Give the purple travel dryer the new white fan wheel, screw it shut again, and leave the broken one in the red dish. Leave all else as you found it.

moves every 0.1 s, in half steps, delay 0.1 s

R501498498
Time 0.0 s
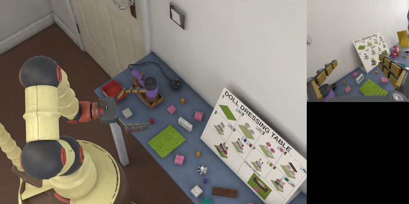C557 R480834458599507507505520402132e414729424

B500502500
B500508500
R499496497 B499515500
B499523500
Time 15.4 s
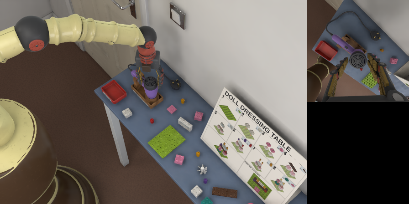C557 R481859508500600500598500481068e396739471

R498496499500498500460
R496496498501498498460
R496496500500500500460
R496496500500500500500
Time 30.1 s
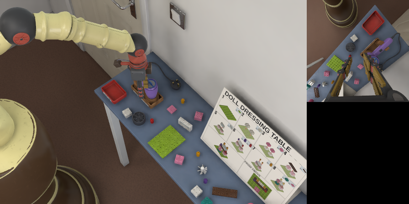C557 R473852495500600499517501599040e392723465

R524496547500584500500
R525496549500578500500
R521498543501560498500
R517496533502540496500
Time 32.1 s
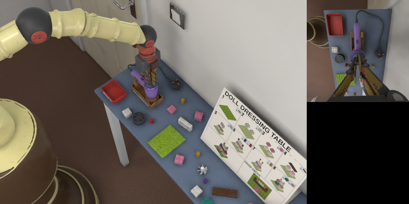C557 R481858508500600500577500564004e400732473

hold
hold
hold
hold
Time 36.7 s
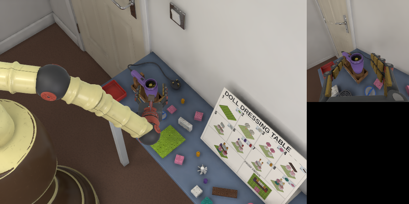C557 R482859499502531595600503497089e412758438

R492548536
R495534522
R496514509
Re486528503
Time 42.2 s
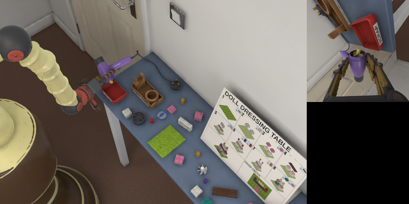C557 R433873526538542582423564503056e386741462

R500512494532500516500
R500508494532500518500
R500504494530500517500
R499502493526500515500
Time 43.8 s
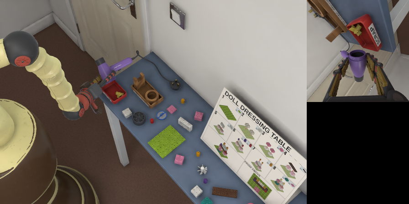C557 R433872526540544580425567500056e383740462

R495462502457492473500
R494464498456486471500
R498468490458476470500
R505470478461468469500
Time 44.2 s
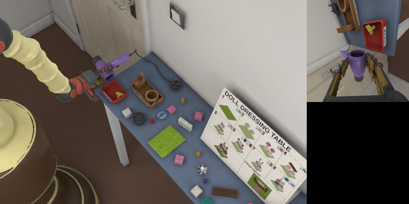C557 R432866526543560567442576469056e369727462

R515476465466462466500
R529480451469460465500
R541484443473458465500
R552482442478456465500
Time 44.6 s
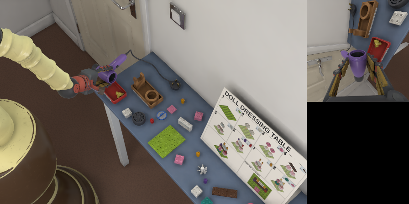C557 R437862517539566565476575438056e368723457

R559484440480456464500
R567486443485456463500
R569488449488456462500
R572488456492456462500
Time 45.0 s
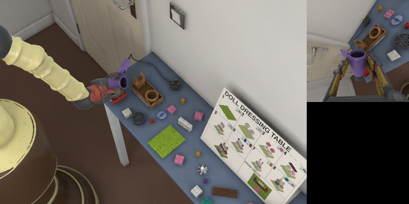C557 R451860505533564569519568429056e378725450

R570488466495456461500
R563488479496458462500
R556490491501458461500
R548490498505458461500
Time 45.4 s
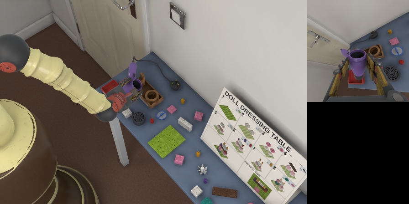C557 R466858501525558578559555441056e390732445

R546492504508458464500
R546496508513458469500
R547500513517458475500
R546504515522462479500
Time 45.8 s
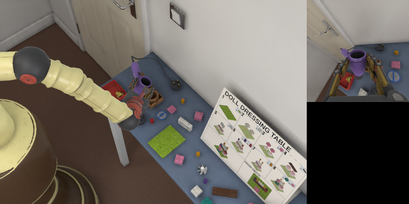C557 R476858503509546588585542469056e404745443

R544504514528468479500
R534508512531474478500
R526508511531486478500
R511502509527494481500
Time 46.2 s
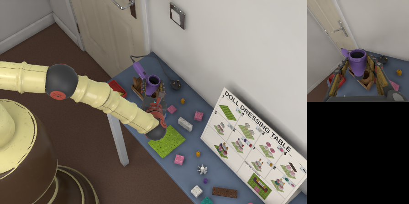C557 R485861506494527596595532497056e418764441

R503498503520498484500
hold
hold
hold
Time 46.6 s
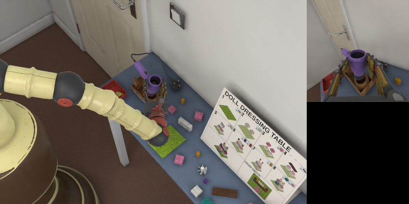C557 R486861506495519598597525500056e419769440

hold
R499496502496496500500
R499494502491492501500
R499494502489492500500
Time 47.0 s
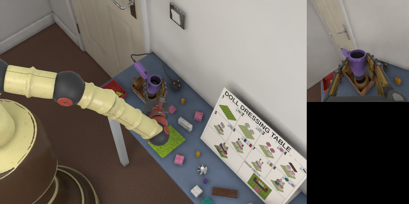C557 R486861506492523597597525502056e420768441

R497498501490494498500
R497502501494496500500
R498508499
R501510498
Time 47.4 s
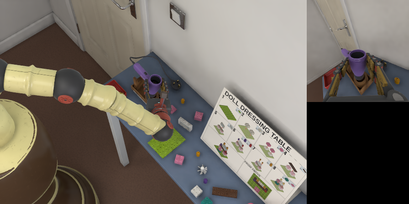C557 R486863507489528595597525504056e421768442

R503504499
R503498499501500498500
R502496501500500494500
R498494499501502487500
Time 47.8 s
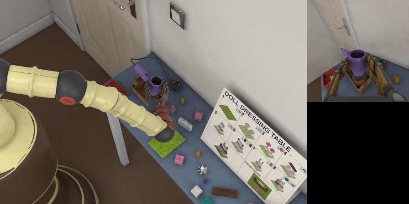C557 R487864507489528595597524504056e421769442

R492494499501502481500
R487496499501500477500
R485498500501500477500
R485498500500500478500
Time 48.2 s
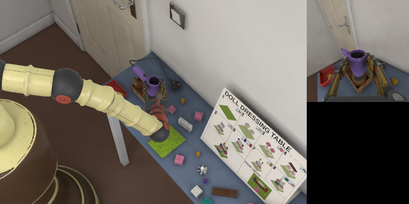C557 R484864507494529595599511503056e418767442

R485500500501500483500
R487506499499500487500
R491508501
R494500500502500496500
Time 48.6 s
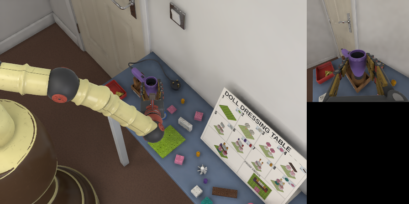C557 R482866507497530595600502503056e416766442

hold
hold
Re490514502
hold
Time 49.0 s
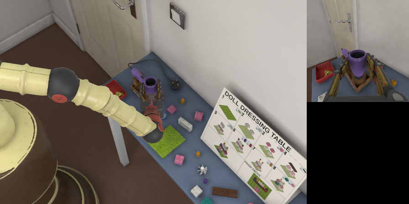C557 R482866507497530595600501503056e416766442

hold
R498504499
R498510499
R498512499
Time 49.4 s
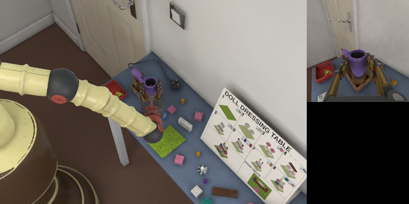C557 R482867507497530595600501503056e415767442

R498508499500500500529
Re497514501
hold
hold
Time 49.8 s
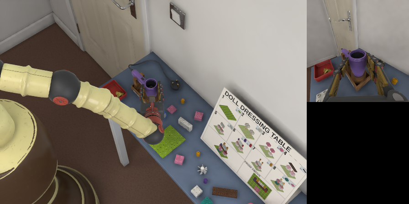C557 R482869507496529595600501503059e416769442

hold
hold
hold
hold
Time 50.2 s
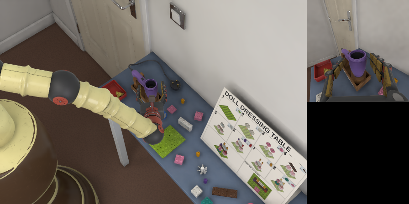C557 R482869507497530595600501503085e416769442

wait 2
R498472499
R499444497498500499460
R507416483493500497460
R515410463487498495460
